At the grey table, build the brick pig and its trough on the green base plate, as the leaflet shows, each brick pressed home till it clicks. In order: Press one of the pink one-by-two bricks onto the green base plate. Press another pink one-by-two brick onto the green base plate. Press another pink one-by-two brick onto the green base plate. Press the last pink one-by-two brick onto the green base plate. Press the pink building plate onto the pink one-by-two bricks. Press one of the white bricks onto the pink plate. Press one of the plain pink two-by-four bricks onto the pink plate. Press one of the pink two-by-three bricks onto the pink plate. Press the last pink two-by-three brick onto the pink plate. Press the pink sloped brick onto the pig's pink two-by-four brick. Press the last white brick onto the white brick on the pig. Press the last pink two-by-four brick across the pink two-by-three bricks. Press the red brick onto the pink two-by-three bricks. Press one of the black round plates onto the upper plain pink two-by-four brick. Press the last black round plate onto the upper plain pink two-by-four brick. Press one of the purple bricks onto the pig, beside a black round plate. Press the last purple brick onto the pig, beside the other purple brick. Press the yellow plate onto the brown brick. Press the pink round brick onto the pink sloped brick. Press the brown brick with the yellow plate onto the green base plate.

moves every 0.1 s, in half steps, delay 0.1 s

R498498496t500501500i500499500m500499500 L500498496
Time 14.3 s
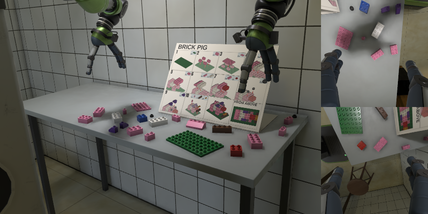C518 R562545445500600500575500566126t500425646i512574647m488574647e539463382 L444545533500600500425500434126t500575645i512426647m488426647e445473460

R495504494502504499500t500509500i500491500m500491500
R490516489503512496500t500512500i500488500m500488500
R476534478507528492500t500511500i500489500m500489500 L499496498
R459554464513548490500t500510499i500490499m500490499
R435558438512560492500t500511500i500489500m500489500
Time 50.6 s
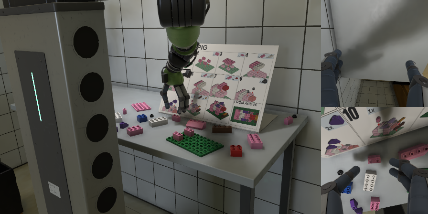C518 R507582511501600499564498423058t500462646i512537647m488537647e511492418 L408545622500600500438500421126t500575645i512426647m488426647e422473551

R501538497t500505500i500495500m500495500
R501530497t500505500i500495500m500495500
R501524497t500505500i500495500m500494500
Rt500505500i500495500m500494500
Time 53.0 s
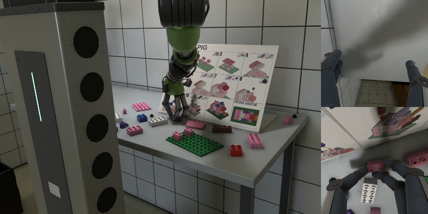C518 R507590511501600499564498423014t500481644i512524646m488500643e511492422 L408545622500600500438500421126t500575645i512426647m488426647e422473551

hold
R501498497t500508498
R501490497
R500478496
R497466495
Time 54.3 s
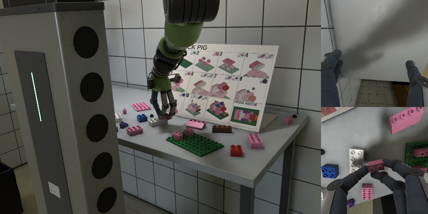C518 R495582493505600497559495420013t500481644i512524646m488498643e514490404 L408545622500600500438500421126t500575645i512426647m488426647e422473551

R466508452
R480504472
R491502485501502502500
R497500493
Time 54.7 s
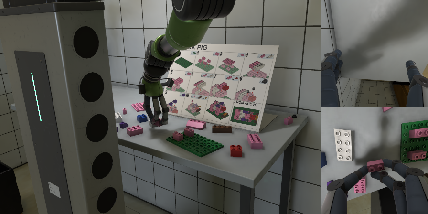C518 R490584485506600497558494419013t500481644i512524646m488498643e519488399 L408545622500600500438500421126t500575645i512426647m488426647e422472552

hold
hold
Ri500485496m500499500
R501506497
R501516497
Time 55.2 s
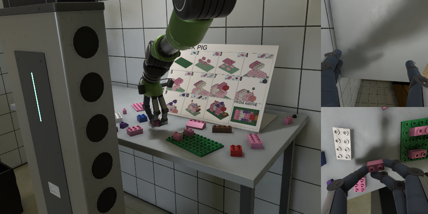C518 R490584485505600497557494418013t500481644i512523646m488498643e520488398 L408545622500600500438500421126t500575645i512426647m488426647e422473551

R501526497499500503500
R501532497
R501532497
R499528498501500502500
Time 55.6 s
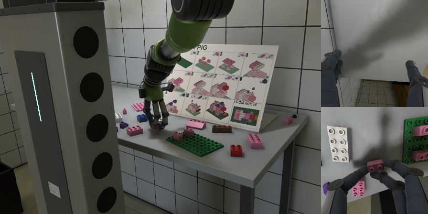C518 R490588485504600496557494418012t500481644i512523647m488497643e519489400 L408545622500600500438500421126t500575645i512426647m488426647e422473551

R499520498
hold
hold
hold
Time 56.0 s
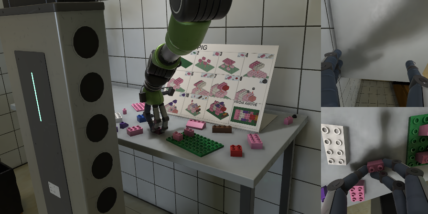C518 R490591485504600497557495418012t500481644i512523647m488497643e518489401 L408545622500600500438500421126t500575645i512426647m488426647e422472551

hold
R502500499t500504499i500492498
R501498497t500499500i500499500
R501496497t500498500i500501500m500502500
R501492497t500497500i500503500m500503500
R499484498t500497500i500504500m500505500
R499474498500498500500t500492500i500508500m500514502
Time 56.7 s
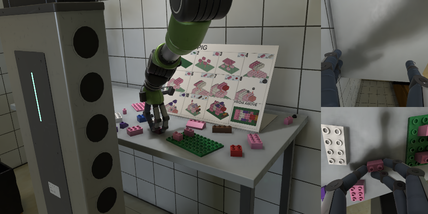C518 R490590485504600497557495418017t500478645i512526647m488499643e518489401 L408545622500600500438500421126t500575645i512426647m488426647e422473551

R499470498500490500500t500485501i500513500m500528504
R501470497500478500500t500489501i500509500
R501476497500456500500i500503500m500522502
R501480497501436502500t500499500i500498500
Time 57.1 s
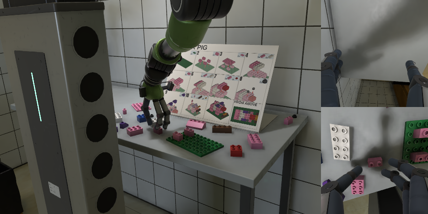C518 R490586485504600497563495422047t500465645i512536647m488524646e518489399 L408545622500600500438500421126t500575645i512426647m488426647e422473551

R499484498502418504500m500508500
R500486500502410504500
R498486501502406504500
R500486500502404504500
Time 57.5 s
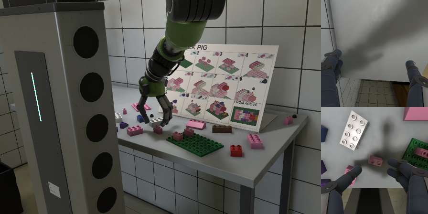C518 R490583485504600499590496456051t500465645i512534647m488533646e515489400 L408545622500600500438500421126t500575645i512426647m488426647e422472551

R500486500500404504500
R501488497500404504500
R501488497499404503500
R504488498499404503500
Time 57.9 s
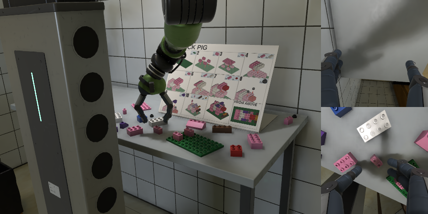C518 R490581485502600501600498507052t500465645i512534647m488534646e513490406 L408545622500600500438500421126t500575645i512426647m488426647e422473551

R504488498496410502500
R505490497496418502500
R505494497496436502500
R506498499498454501500
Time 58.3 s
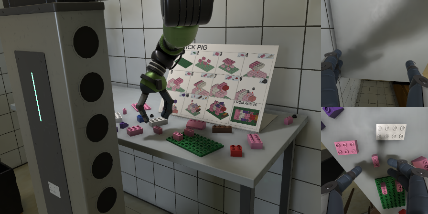C518 R491580485501600501584499554052t500465645i512534647m488534646e512492413 L408545622500600500438500421126t500575645i512426647m488426647e422473551

R504500498498474501500
hold
hold
hold
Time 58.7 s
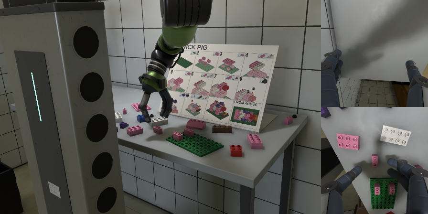C518 R491580485500600500575500566052t500465645i512534647m488534646e512492416 L408545622500600500438500421126t500575645i512426647m488426647e422473551

hold
R501506497t500505500i500495500m500495500
R501514497502504499500
R501528497502508499500t500505500i500494500m500495500
R501538497500510500500t500505500i500494500m500495500
R501540497500508500500t500505500i500494500m500495500
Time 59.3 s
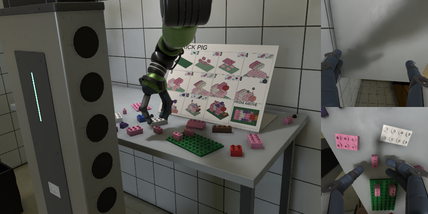C518 R491582485500600500576499565043t500470645i512530647m488530647e512492417 L408545622500600500438500421126t500575645i512426647m488426647e422473551

R503536496t500505500i500494500m500495500
R501530497t500505500i500494500m500495500
R501524497t500505500i500494500m500495500
Rt500505500i500494500m500495500
